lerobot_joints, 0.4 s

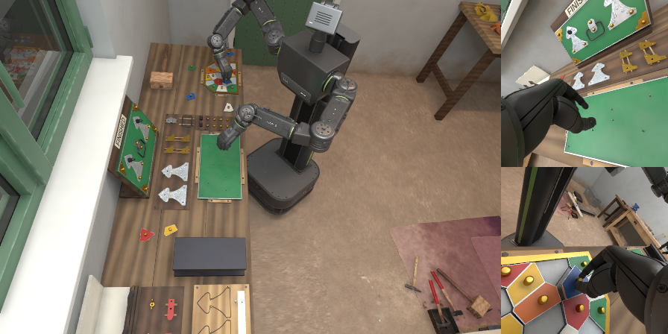R joints 63 117 -94 125 126 -60 -102, 212 -387 48, 1 0 -100, 2 100 0, 1, tips 13 29 104, 13 48 105, 5 38 54, -9 35 48, -18 35 44. L joints 91 26 -93 97 57 -71 67, 577 23 141, 0 0 -100, -98 18 0, 10, tips 13 -24 105, 13 -56 105, 5 -36 62, -8 -34 56, -18 -33 50. Torso joints 665. Base. Camera 1183 661 1251, -46 -36 -81, -73 67 11
{"right_j1.pos": 62.9, "right_j2.pos": 117.1, "right_j3.pos": -94.1, "right_j4.pos": 125.3, "right_j5.pos": 126.4, "right_j6.pos": -59.7, "right_j7.pos": -101.7, "right_grip.pos": 2, "right_thumb_x.pos": 12.8, "right_thumb_y.pos": 29.3, "right_thumb_z.pos": 104.1, "right_index_x.pos": 13.3, "right_index_y.pos": 48.5, "right_index_z.pos": 105.5, "right_middle_x.pos": 5.3, "right_middle_y.pos": 37.7, "right_middle_z.pos": 54.4, "right_ring_x.pos": -8.6, "right_ring_y.pos": 35.2, "right_ring_z.pos": 48.0, "right_little_x.pos": -18.2, "right_little_y.pos": 34.6, "right_little_z.pos": 43.5, "left_j1.pos": 91.3, "left_j2.pos": 26.0, "left_j3.pos": -92.8, "left_j4.pos": 96.7, "left_j5.pos": 57.3, "left_j6.pos": -70.9, "left_j7.pos": 66.9, "left_grip.pos": 12, "left_thumb_x.pos": 13.0, "left_thumb_y.pos": -23.5, "left_thumb_z.pos": 104.6, "left_index_x.pos": 12.7, "left_index_y.pos": -55.6, "left_index_z.pos": 105.4, "left_middle_x.pos": 5.2, "left_middle_y.pos": -36.4, "left_middle_z.pos": 62.3, "left_ring_x.pos": -8.1, "left_ring_y.pos": -33.5, "left_ring_z.pos": 55.7, "left_little_x.pos": -18.3, "left_little_y.pos": -32.7, "left_little_z.pos": 50.3, "t1.pos": 664.6, "forward.pos": 0.0, "left.pos": 0.0, "turn_left.pos": 0.0}

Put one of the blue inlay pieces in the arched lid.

{"right_j1.pos": 62.5, "right_j2.pos": 116.4, "right_j3.pos": -95.1, "right_j4.pos": 124.8, "right_j5.pos": 126.0, "right_j6.pos": -59.2, "right_j7.pos": -102.7, "right_grip.pos": 0, "right_thumb_x.pos": 13.6, "right_thumb_y.pos": 35.7, "right_thumb_z.pos": 102.2, "right_index_x.pos": 14.3, "right_index_y.pos": 41.5, "right_index_z.pos": 103.2, "right_middle_x.pos": 5.2, "right_middle_y.pos": 37.8, "right_middle_z.pos": 54.4, "right_ring_x.pos": -8.6, "right_ring_y.pos": 35.4, "right_ring_z.pos": 47.8, "right_little_x.pos": -17.9, "right_little_y.pos": 34.7, "right_little_z.pos": 43.4, "left_j1.pos": 91.3, "left_j2.pos": 26.0, "left_j3.pos": -92.8, "left_j4.pos": 96.8, "left_j5.pos": 57.3, "left_j6.pos": -70.9, "left_j7.pos": 66.9, "left_grip.pos": 12, "left_thumb_x.pos": 12.9, "left_thumb_y.pos": -23.7, "left_thumb_z.pos": 104.6, "left_index_x.pos": 12.5, "left_index_y.pos": -55.4, "left_index_z.pos": 105.3, "left_middle_x.pos": 5.1, "left_middle_y.pos": -36.5, "left_middle_z.pos": 62.5, "left_ring_x.pos": -8.1, "left_ring_y.pos": -33.4, "left_ring_z.pos": 55.7, "left_little_x.pos": -18.2, "left_little_y.pos": -32.7, "left_little_z.pos": 50.4, "t1.pos": 664.7, "forward.pos": 0.0, "left.pos": 0.0, "turn_left.pos": 0.0}
